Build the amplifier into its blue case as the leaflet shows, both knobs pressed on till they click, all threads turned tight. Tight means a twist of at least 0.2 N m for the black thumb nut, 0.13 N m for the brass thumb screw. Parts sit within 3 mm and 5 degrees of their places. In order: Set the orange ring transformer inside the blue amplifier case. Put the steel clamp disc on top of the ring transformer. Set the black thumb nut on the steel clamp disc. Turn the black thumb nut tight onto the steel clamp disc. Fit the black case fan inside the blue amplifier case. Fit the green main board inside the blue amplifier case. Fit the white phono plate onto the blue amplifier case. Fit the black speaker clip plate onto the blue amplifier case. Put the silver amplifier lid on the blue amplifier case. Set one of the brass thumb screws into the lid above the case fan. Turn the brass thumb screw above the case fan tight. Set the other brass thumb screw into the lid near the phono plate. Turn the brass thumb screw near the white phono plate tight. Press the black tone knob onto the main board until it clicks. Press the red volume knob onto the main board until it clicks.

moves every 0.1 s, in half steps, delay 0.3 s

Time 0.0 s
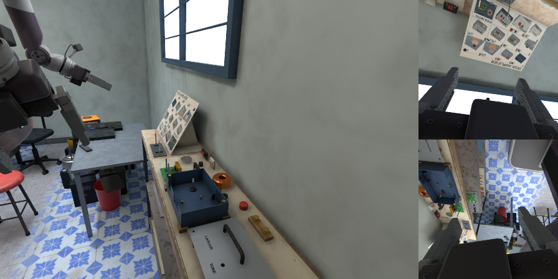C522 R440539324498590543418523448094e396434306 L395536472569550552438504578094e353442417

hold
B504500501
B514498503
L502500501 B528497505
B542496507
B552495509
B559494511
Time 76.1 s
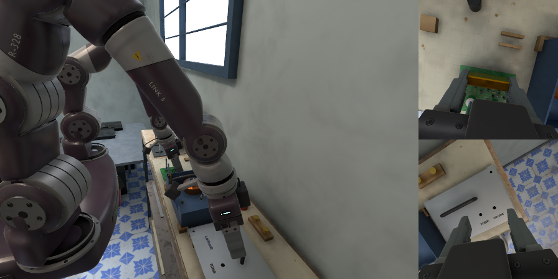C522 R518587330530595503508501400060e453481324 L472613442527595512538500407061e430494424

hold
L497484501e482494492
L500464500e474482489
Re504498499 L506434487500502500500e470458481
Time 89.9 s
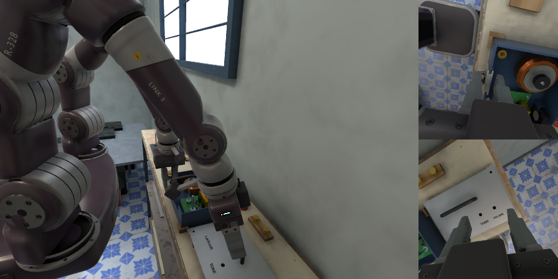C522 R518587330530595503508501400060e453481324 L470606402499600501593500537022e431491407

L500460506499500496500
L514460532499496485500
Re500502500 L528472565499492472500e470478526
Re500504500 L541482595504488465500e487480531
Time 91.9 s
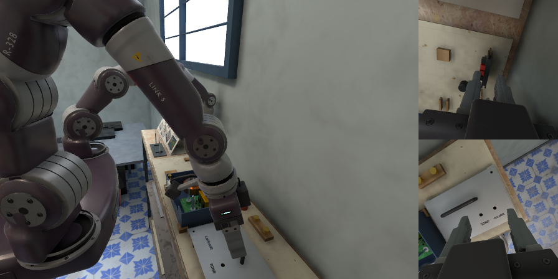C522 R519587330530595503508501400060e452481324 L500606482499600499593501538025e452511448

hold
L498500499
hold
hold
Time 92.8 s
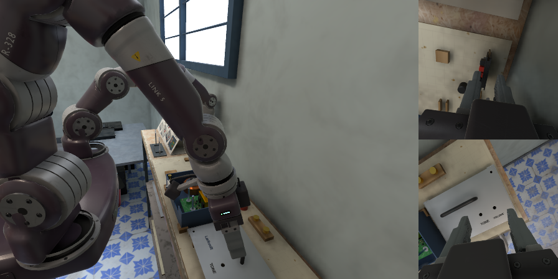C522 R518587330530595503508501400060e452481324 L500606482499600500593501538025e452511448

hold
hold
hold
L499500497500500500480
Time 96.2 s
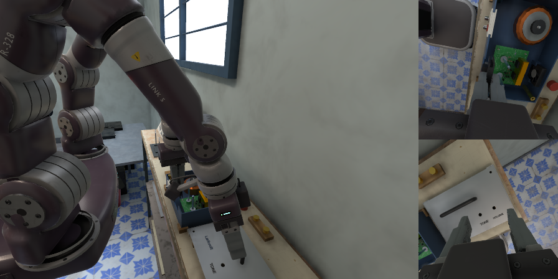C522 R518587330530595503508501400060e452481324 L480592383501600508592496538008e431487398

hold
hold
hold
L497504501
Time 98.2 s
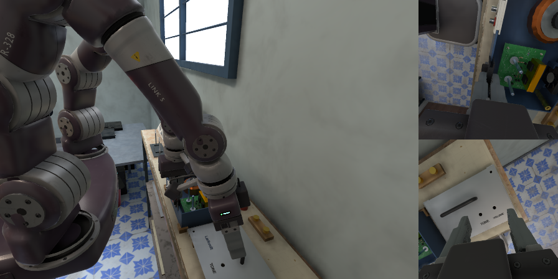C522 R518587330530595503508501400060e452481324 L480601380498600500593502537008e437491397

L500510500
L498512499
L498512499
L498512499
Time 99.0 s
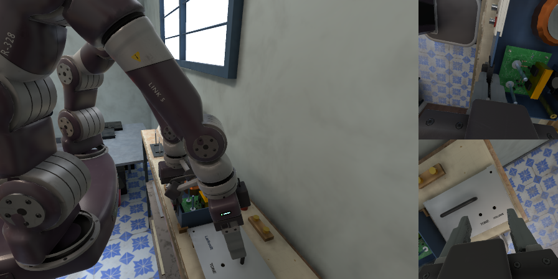C522 R518587330530595503508501400060e452481324 L479606380498600500593502537008e439494396

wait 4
L499498502500500500514
hold
R497498501500500500497
R499496508494480498500 L497488503499502497500
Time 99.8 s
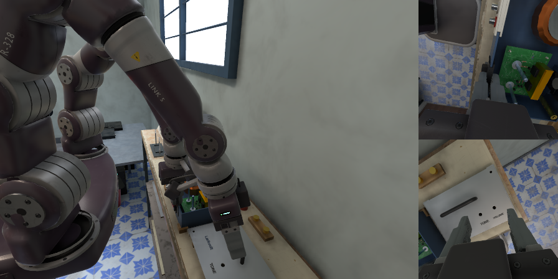C522 R518587330530595503508501400060e452481324 L480606380498600500593502537008e440494396

R502492518488450498493e506494502 L496470507498504493504
R502498526482428496500e509498503 L494460530497512484500
R502508530480418495494e515504505 L491460563495526471508
R502518532480414495500e519510507 L484466590500536464500
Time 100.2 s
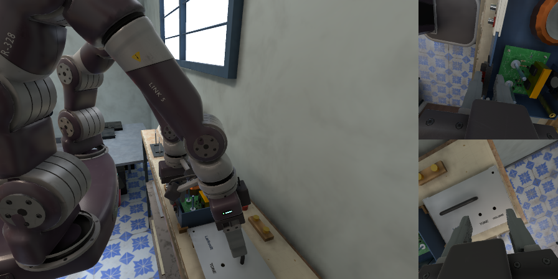C522 R519587331530595504519498402052e452481324 L480605381499600500593501536026e439493396

R503520533481412493496e521512507 L480466607509540463509e419468550
R502524530479412493500e525514508 L477468617517540470500
R504526531480410491500 L475470621524538479508
R504530531480412491500e509510503 L475474622529534489500e462476525
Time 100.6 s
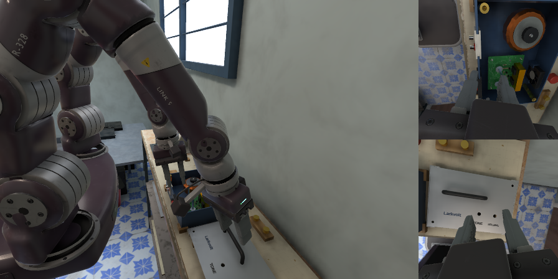C522 R520589337529595509570485430042e455482326 L478597395520598496597481517043e426486404

R504534531481412489500e520528509 L472476624531532496509
R505540529482418490500e525530508 L469478627530532504500
R504544527486426491500 L466478628530532510500e481494517
R502532518492448493500 L466480630529532514500
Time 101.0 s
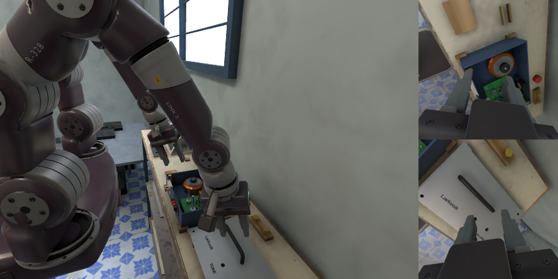C522 R520595344528595513596473489042e460485327 L473591419533594503594467487060e413480412

R499514508495476496500 L466482628528534518500
L465484627525536519500
R498498499 L463486627524538521500
L468494610521534518500
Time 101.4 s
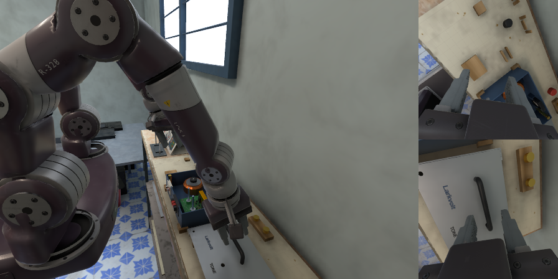C522 R521604348526595517589469535042e465492329 L467587444530595513589478459060e409479415

L474504586518528515500
L484506554511518510500
L492502525
hold
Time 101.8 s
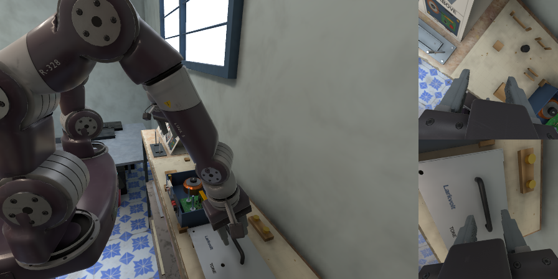C522 R521604348527595516588469535042e465492329 L460585468523595520576496435060e412479422

hold
L498500499502500501500
hold
R500502500
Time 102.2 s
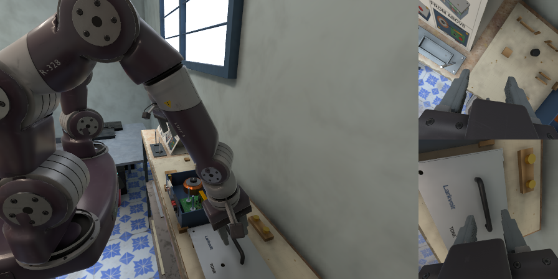C522 R521604348527595516588469535042e465492329 L459586473521595522572500431060e413480425

R503516497
R506528496502502501500
R507532498
R508528503500500500479
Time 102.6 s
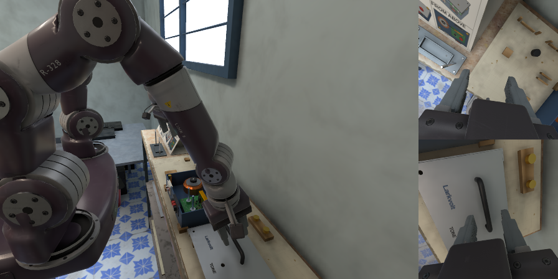C522 R521604348527595516588469535042e465492329 L459586473520595523572501431060e413480425

R503516503
R499506502
hold
hold
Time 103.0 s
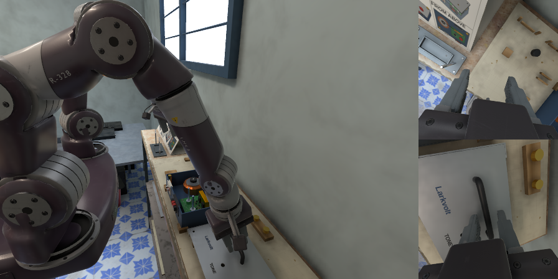C522 R523610348526595517589470534030e469497330 L459586473520595523572501431060e413480425

R498498499501500498479
hold
R500498500500500500500
hold
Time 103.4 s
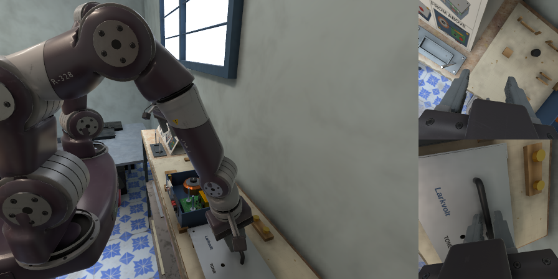C522 R523611348526595517589470535009e470498330 L459586473520595523572501431060e413480425

hold
R499496497
R499484497
R498468499
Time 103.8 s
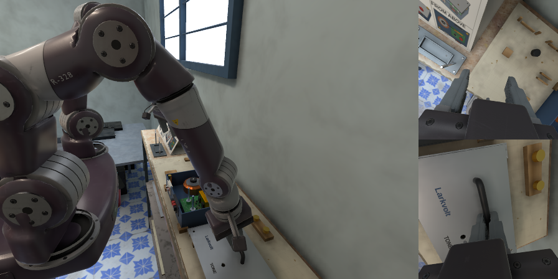C522 R523611348526595517589469535009e470498330 L459586473520595523572501431060e413480425

R494442506
R488420515
R483412537499498502500
R475420559
R471436579499496502500 L498498499
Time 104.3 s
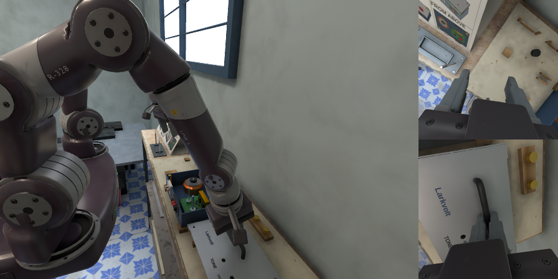C522 R523607348526595517589469535009e467493330 L459586473520595523572501431060e413480425

R466454592
R464470598500496500500
R463482601500496500500
R462494603
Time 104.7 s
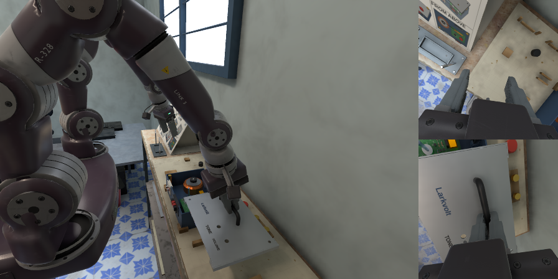C522 R519589360525595516588470536009e458485332 L459586473520595523572501431060e413480425

R462502603
R465510602
R466518598503500499500
R469526583
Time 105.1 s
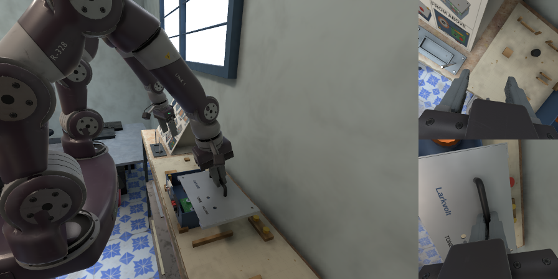C522 R511586381525595516588471538009e455484339 L459586473520595523572501431060e413480425

R477528562503500499500
R486518533
R492506510
R496498499
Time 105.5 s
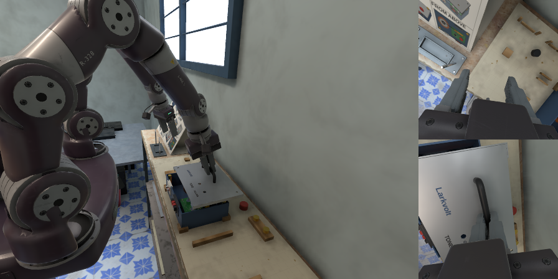C522 R504590401526595516588470537009e457488350 L459586473520595523572501431060e413480425

hold
hold
hold
hold
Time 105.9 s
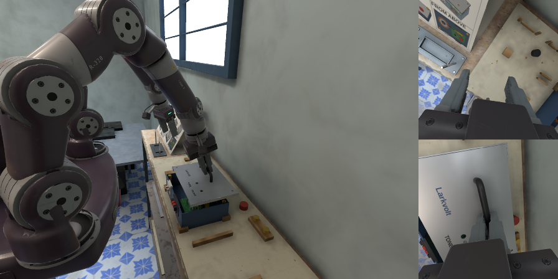C522 R502593405526595517588469537009e457490353 L459586473520595522572501431060e413480425

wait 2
R496498494
R492498493
R487498494
R487496494499502502500
R487498494
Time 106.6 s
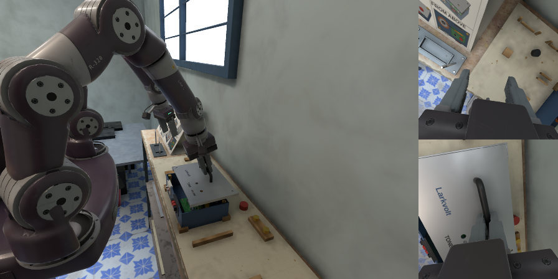C522 R502593405526595517588469537009e457490353 L459586473520595522572501431060e413480425

R487498494
R487498494
R486498493
R486498493
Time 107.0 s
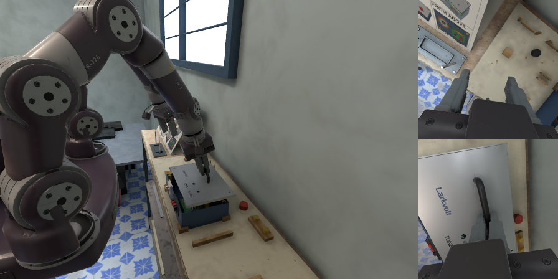C522 R500593404525595517588470537009e456490352 L459586473520595522572501431060e413480425

R487498494501500503500
R487498494
R491500495
R495506496
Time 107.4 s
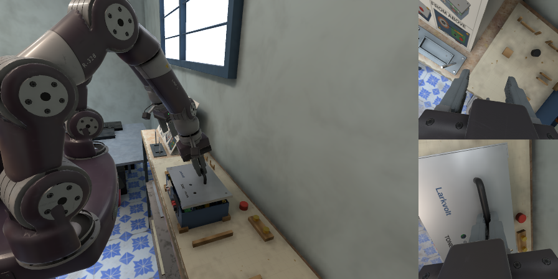C522 R497593403525595517588470537009e455489352 L459586473520595522572501431060e413480425

R499508497
R499508497
R499508497
R499508497
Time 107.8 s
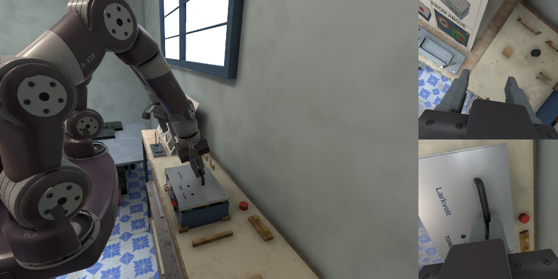C522 R496594403524596517589471536009e454489351 L459586473520595522572501431060e413480425

R499508497
R499508497
R499508497
R498508499
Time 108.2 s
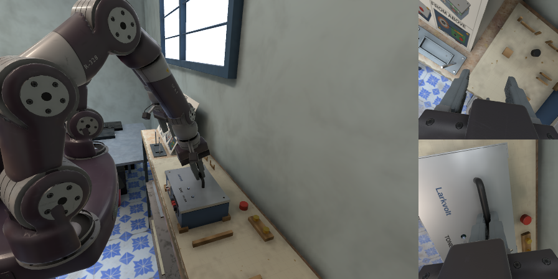C522 R496596403524596517589471536009e455490352 L459586473520595522572501431060e413480425

R498508499
R499506497
hold
hold
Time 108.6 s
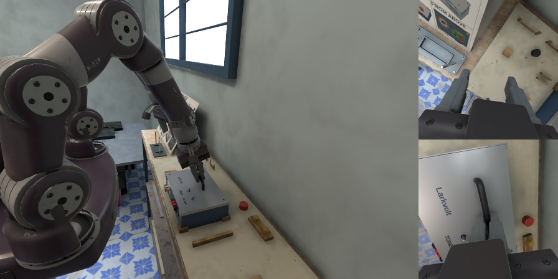C522 R496599403524596517588471537009e456491354 L459586473520595522572501431060e413480425

R501498498
hold
hold
hold
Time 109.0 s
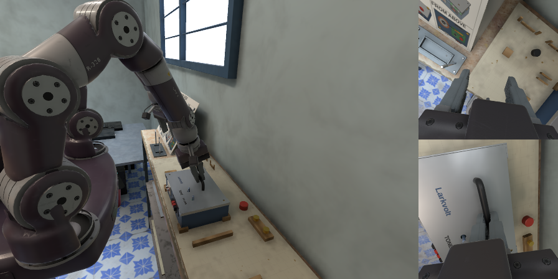C522 R496599403524595517588471537009e456491354 L459586473520595522572501431060e413480425

hold
R499496497
hold
hold
hold
R498498499500500500523
hold
R499498497
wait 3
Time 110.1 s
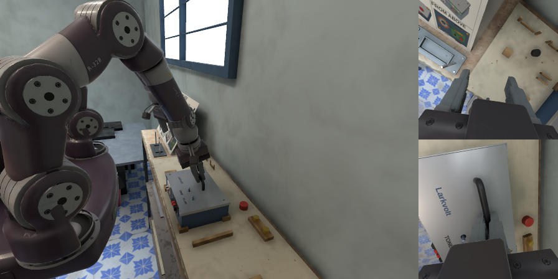C522 R496599403524596517588471537009e456491354 L459586473520595522572501431060e413480425

R499492497
R499470496
R512452489502500501500
R543458475506502502500
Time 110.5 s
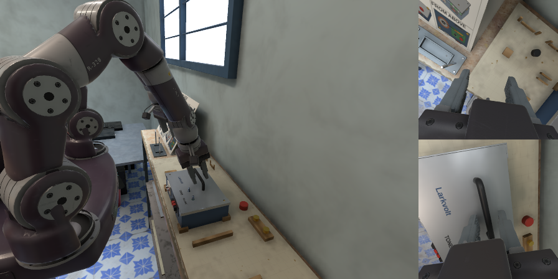C522 R496599403524596517589471537032e456491354 L459586473520595522572501431060e413480425

R575476460509504503500
R599498447509504499500
R611514441504504495503
R612528439493504495500
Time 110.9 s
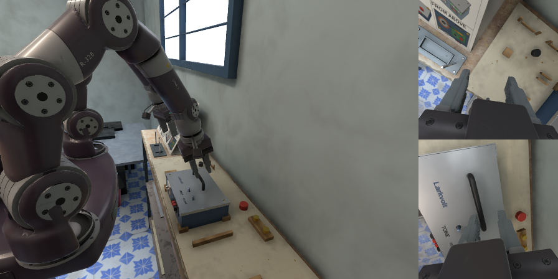C522 R499592401524595518589471536032e456488349 L459586473520595522572501431060e413480425

R608540440484504503500
R597554440476502519500
R581566443474500531500
R557570458478500533500
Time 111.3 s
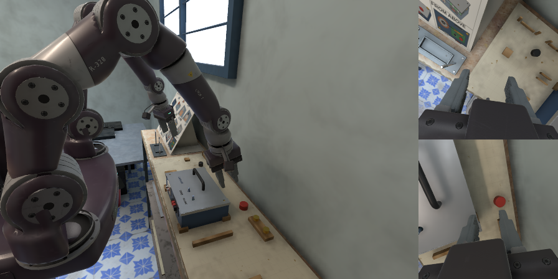C522 R523594389525595520590470532035e467491347 L459586473520595523572501431060e413480425

R531562472485500526500
R511536487492500512500
hold
R498498499498500499500
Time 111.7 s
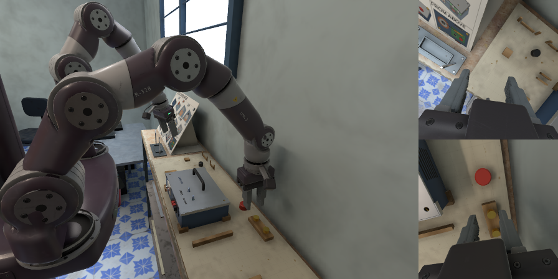C522 R539605379509599506593490535035e488506350 L459586473520595523572501431060e413480425

hold
hold
R501518496501500498500
R502532494501500498493
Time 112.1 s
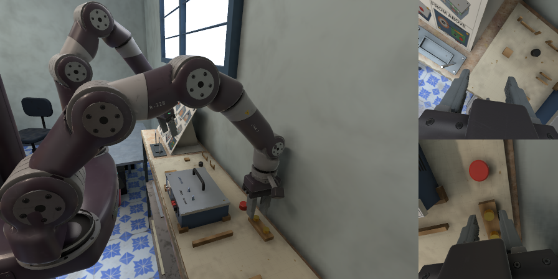C522 R541612377500600500593500536035e492511351 L459586473520595523572501431060e413480425

R501526496
R501510498
hold
hold
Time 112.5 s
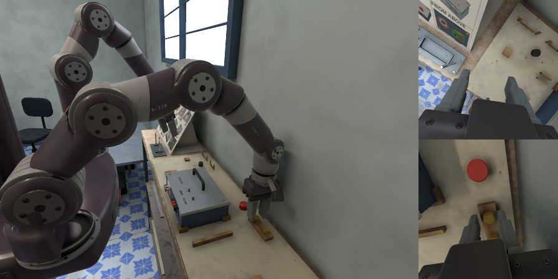C522 R542615377500600500593500536028e493513352 L459586473520595522572501431060e413480425

R498498499500500500481
hold
hold
hold
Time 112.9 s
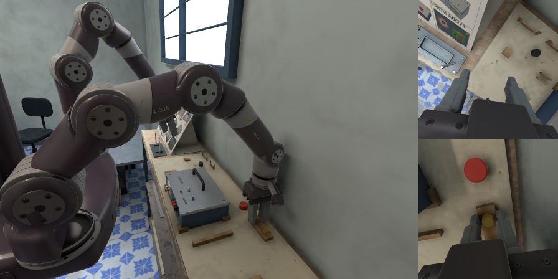C522 R542617377500600500593500536028e494514352 L459586473520595523572501431060e413480425

hold
hold
hold
hold
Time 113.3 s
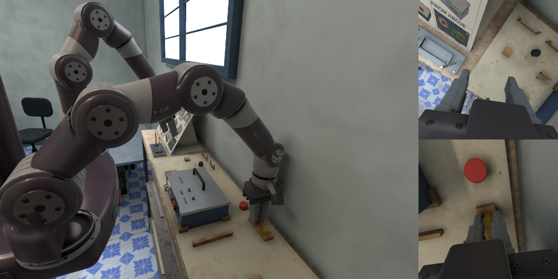C522 R542617377500600500593500536016e494514352 L459586473520595523572501431060e413480425

R498486499
R496470499501496498500
R487454502502482494500
R473444504504464489500
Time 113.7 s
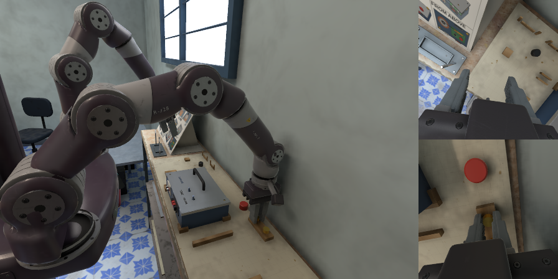C522 R542617377500600500593500536016e494514352 L459586473520595523572501431060e413480425

R459444507505440487500
R447448511502422488500
R440456513497416490500
R441462511496414494500
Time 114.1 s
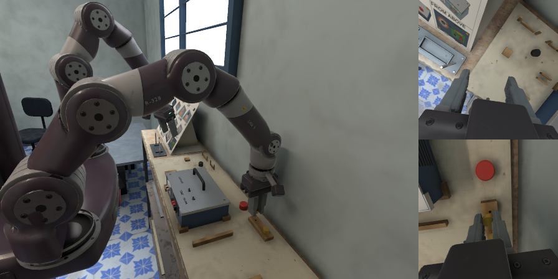C522 R540609377505600502588495548016e488507350 L459586473520595522572501431060e413480425

R439470511491412501500
R440476509489414507500
R444488508488424511500
R454498505489436513500
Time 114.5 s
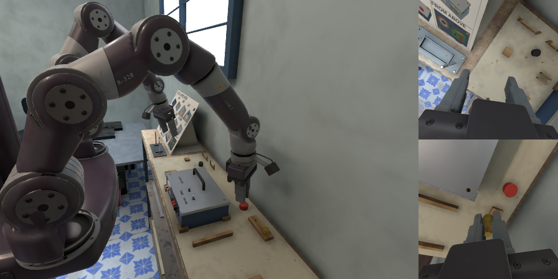C522 R528599380510599506546490588016e477496348 L459586473520595522572501431060e413480425

R472504503492462510500
hold
R497498497
hold
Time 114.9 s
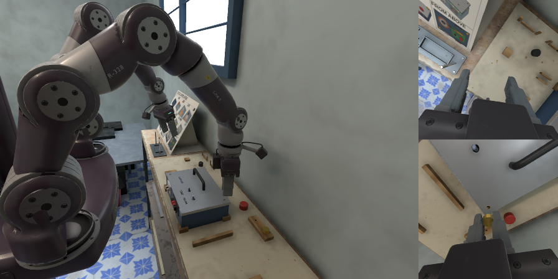C522 R517596382502600501492499600016e472494349 L459586473520595522572501431060e413480425

R499498497
R500504500502500501500
R502508501
R503510499
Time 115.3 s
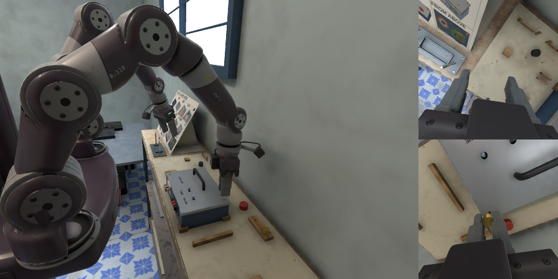C522 R516597382500600500486500599016e472494350 L459586473520595522572501431060e413480425

R503510499502500501500
R501510498
R501508498
R501508498
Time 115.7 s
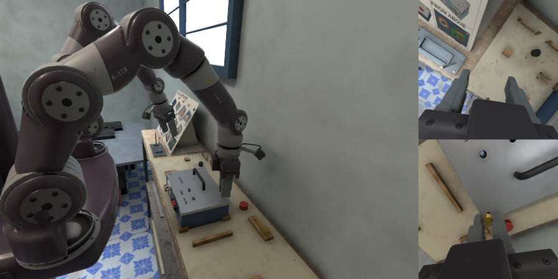C522 R516598382499600501486499599016e473495350 L459586473520595522572501431060e413480425

R498510499
R498510499
R498510499
R498510499
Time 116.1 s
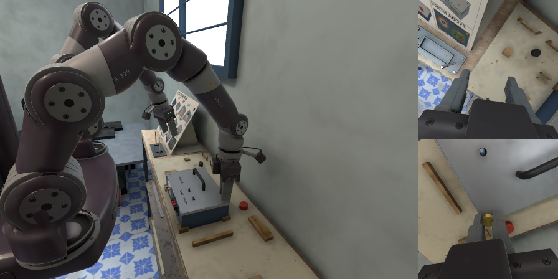C522 R517601382499600501486499599016e475496351 L459586473520595523572501431060e413480425

hold
R498506499
hold
hold
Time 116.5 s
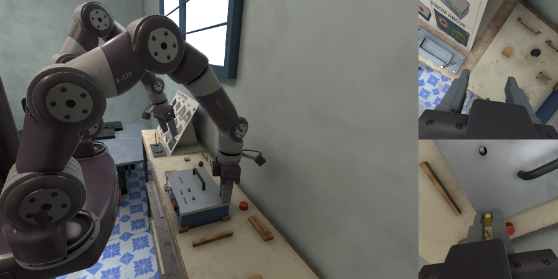C522 R517602382499600501486499599016e475497351 L459586473520595523572501431060e413480425

R498506499499546502500
R498504499499592502500
R498504499499612502500
R498504499499616502500
R498502499499616502500
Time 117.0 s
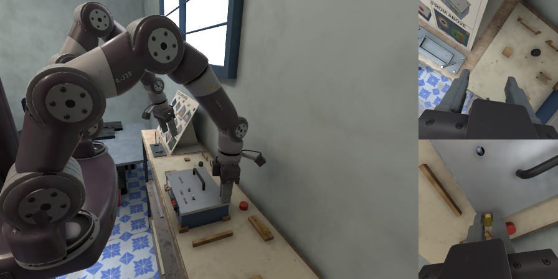C522 R517602382499600501498499600016e475497351 L459586473520595523572501431060e413480425

R498502499499616502500
R498500499499616504500
R498500499499616504500
R500500500499616502500
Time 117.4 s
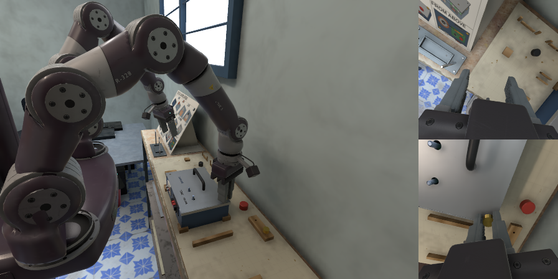C522 R517602382499600501572500570016e475497351 L459586473520595523572501431060e413480425

R500500500499616502500
R500500500499616502500
R500500500499616502500
R500500500499616502500
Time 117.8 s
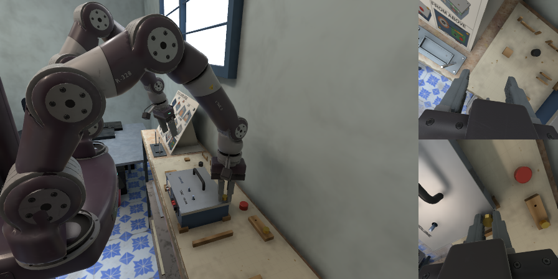C522 R516602382499600501600501494016e475497351 L459586473520595523572501431060e413480425

R503500499499616502500
R503500499499616502500
R503500499499616502500
R503500499499614502500
